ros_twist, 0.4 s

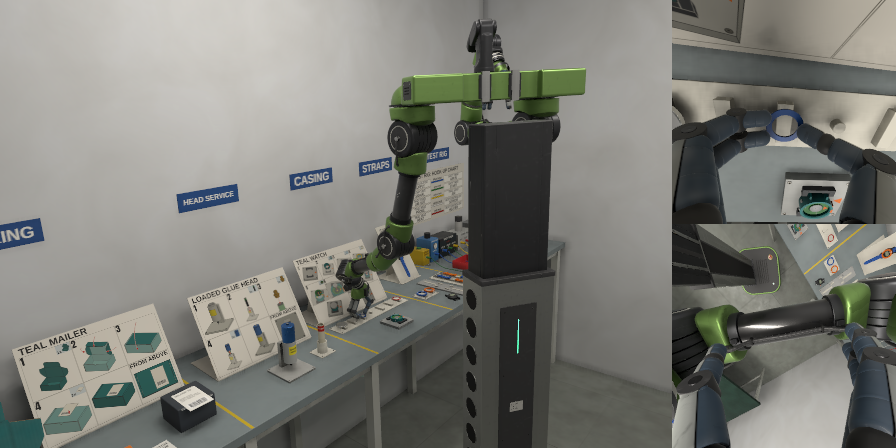R 277 -196 1652, 0 0 -100, 100 0 0, 126, tips 0 -75 146, 12 74 147, -12 74 147. L 484 304 813, 1 -2 -100, 51 -86 3, 25, tips 0 21 128, 12 -21 130, -12 -21 130. Base. Camera -1396 833 1673, 95 -22 -23, -24 -97 -6

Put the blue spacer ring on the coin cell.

right_twist: {linear: {x: 0.000, y: 0.000, z: 0.000}, angular: {x: 0.00, y: 0.00, z: 0.00}}
right_gripper: {position: 0.126}
right_thumb: {thumb_x: 0.000, thumb_y: 0.000, thumb_z: 0.000}
right_index: {index_x: 0.000, index_y: 0.000, index_z: 0.000}
right_middle: {middle_x: 0.000, middle_y: 0.000, middle_z: 0.000}
left_twist: {linear: {x: -0.005, y: -0.007, z: 0.048}, angular: {x: 0.00, y: 0.00, z: 0.00}}
left_gripper: {position: 0.021}
left_thumb: {thumb_x: 0.000, thumb_y: -0.001, thumb_z: 0.003}
left_index: {index_x: 0.000, index_y: 0.004, index_z: 0.000}
left_middle: {middle_x: 0.000, middle_y: 0.003, middle_z: 0.000}
cmd_vel: {linear: {x: 0.000, y: 0.000}, angular: {z: 0.000}}
